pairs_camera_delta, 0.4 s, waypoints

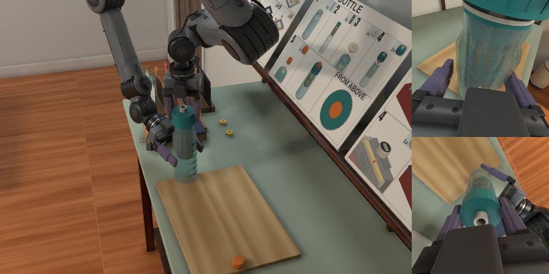R -62 -61 1344, 0 84 55, -99 -8 13, 66. L -55 50 1409, 67 63 -40, -71 39 -58, 94. Base. Camera 920, 0 -84 -55

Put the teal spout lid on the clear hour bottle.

R: position x=+0 y=+8 z=+6 grip=-10 | L: position x=+0 y=+0 z=+0 grip=-38 | base forward=+0 left=+0 turn_left=+0.0
